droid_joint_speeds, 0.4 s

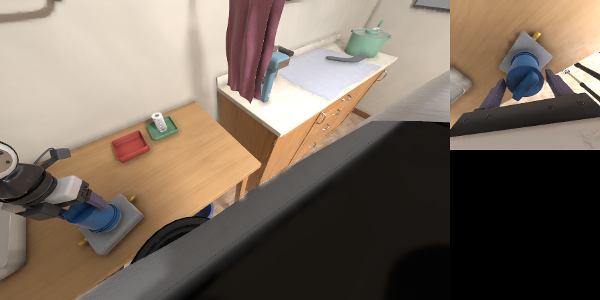R joints -101 96 72 128 74 101 167, 530 214 155, 0 0 -100, -28 -96 0, 82. Torso joints 615. Base. Camera 234 -39 560, 53 -32 -79, -52 -85 0

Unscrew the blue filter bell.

[-0.01, -0.04, 0.08, 0.03, 0.08, -0.04, -0.02, 0.25, 0.000, 0.000, 0.000, 0.000]
